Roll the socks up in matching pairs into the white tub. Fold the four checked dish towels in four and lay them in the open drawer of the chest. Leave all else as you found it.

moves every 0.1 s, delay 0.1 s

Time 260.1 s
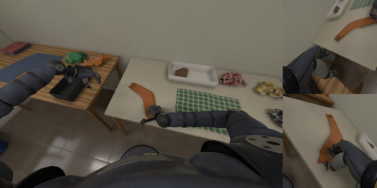C555 R520663314499600503480497598024t515527624i521566625m504566625r487568622l472570609e606602285 L421624354501600500428500431050t515486625i521421625m504421625r487420622l473418609e375569265 E492555

R499502483500501500500i500501500
R500502484500501500500
R500502484499501500500
R500502485499501500500
R500502486499502500500i499500500
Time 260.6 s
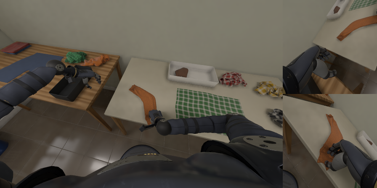C555 R520663306499600503483496598025t515527624i522567625m504567625r487568622l472570609e606605281 L421624354501600500428500431050t515486625i521421625m504421625r487420622l473418609e375569265 E492555

R500502487
R499502488i499499500
R500502488
R500502489500501500500i500499500
R500502490m501499500
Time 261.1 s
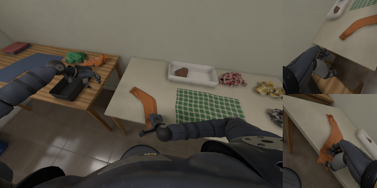C555 R520663299499600504485496599025t515527624i521567625m504567625r487568622l472570609e605608278 L421624354501600500428500431050t515486625i521421625m504421625r487420622l473418609e375569265 E492555

R500502492
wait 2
R500502500
hold
Ri501500500
Rm499500500
Rt500498500i500501500m499502500r500501500l500501500
R500502499499501499500t500496500i500504500m499504500r500503500l500503500
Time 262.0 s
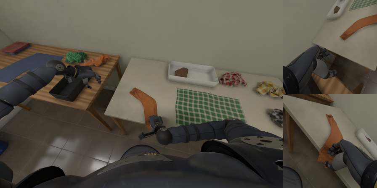C555 R519663297499600504485496599025t515527624i521567625m504567625r487568622l472570609e605609277 L421624354501600500428500431050t515486625i521421625m504421625r487420622l473418609e375569265 E492555

R500501497498501499500t500498500i500503500r500501500l500501500
R500501497498501499500t500495500i500508500m500508501r500505500l500505500
R500501497498501500500t500499500i500504500m500505501r500502500l500502500
R500501496498501500500t500493500i500510500m500510500r500507500l500507500
R501501496t500498500i500505500m500506500r500502500l500502500
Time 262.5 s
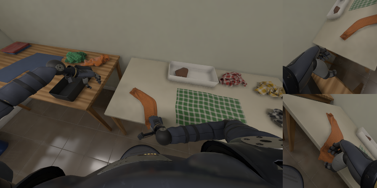C555 R519663296500600501487499599036t514522624i521573625m504574625r487572622l472574609e604610277 L421624354501600500428500431050t515486625i521421625m504421625r487420622l473418609e375569265 E492555

R500501496499502499500t501492500i500511500m501511500r500508500l500508500
R500501497t501497500i500505500m501505501r500502500l500502500
R500501497500501500500t500492500i500510499m501510500r500507500l501507500
R500502496502501500500t500497500i500505500m500505500r500502500l500503500
R500502495504501500500t500493500i499509500m500509500r500507500l500507500
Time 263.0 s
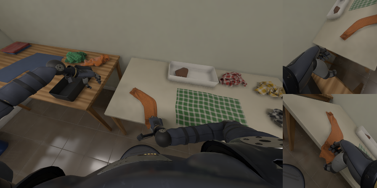C555 R520663293500600501489499599056t515514624i521585625m504585625r487580622l472583610e603611276 L421624354501600500428500431050t515486625i521421625m504421625r487420622l473418609e375569265 E492555

R500502495504501500500t500497500i499504500m500504500r500503500l500503500
R500503495504501501500t500493500i499507500m500507500r500507500l500505499
R500503496504501501500t500496500i500503500m500503500r500503500
R501503496504501500500t500493500i500506500m500506500r500507500l500505499
R501504497504501500500t500497500i500503500m500503500r500503500l500502499
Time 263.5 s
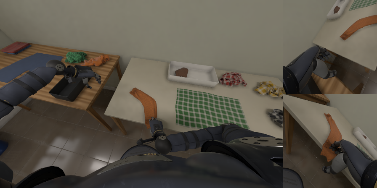C555 R519664291499600509491491599072t515507624i521594625m504594625r487587622l472590609e603613272 L421624354501600500428500431050t515486625i521421625m504421625r487420622l473418609e375569265 E492555

R500504498505501500500t500496500i500503500m500503500r500504500l500503499
R500504498507500500500i500501500m500501500e498503498
R500505498509500501500i500499500m500499501e498503497
R500505499509500501500i500497500m500498501
R500505499510500501500i500497500m500496501
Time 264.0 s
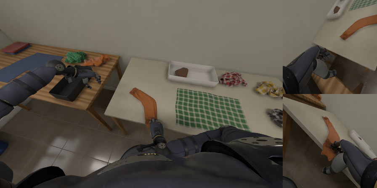C555 R520666290499597522493478597079t515502624i521596625m504597625r487591622l472593608e602615270 L421623354501600500428500431050t515486625i521421625m504421625r487420622l473418609e375569265 E492555

R500506499510500501500i500496500
R500507499510500501500m500496500
R500507498510500501500i500497500m500496500
R500507498510500501500i501497500m500495500
R501507499509500500500m500495500
